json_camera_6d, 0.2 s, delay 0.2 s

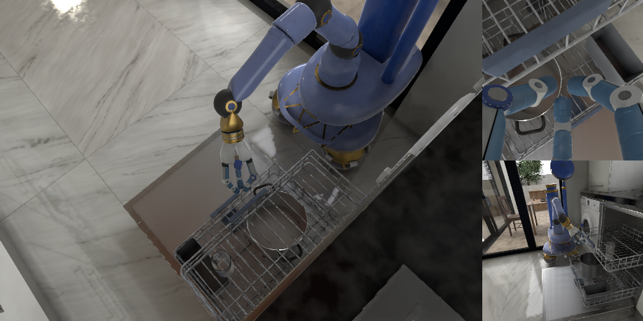R -1 76 1036, 13 89 43, -90 -7 43, 13, tips 0 -15 147, 12 7 146, -12 7 146. Camera 1574, -5 -42 -91
{"arm": {"position": [-0.001, 0.076, 1.036], "rotation": [-0.412, 0.443, -0.796, -0.902, -0.070, 0.427], "gripper": 0.013, "thumb": [0.000, -0.015, 0.147], "index": [0.012, 0.007, 0.146], "middle": [-0.012, 0.007, 0.146]}}

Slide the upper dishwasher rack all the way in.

{"arm": {"position": [0.020, 0.095, 1.027], "rotation": [-0.412, 0.443, -0.796, -0.902, -0.070, 0.427], "gripper": 0.013, "thumb": [0.000, -0.015, 0.147], "index": [0.012, 0.007, 0.146], "middle": [-0.013, 0.007, 0.146]}}
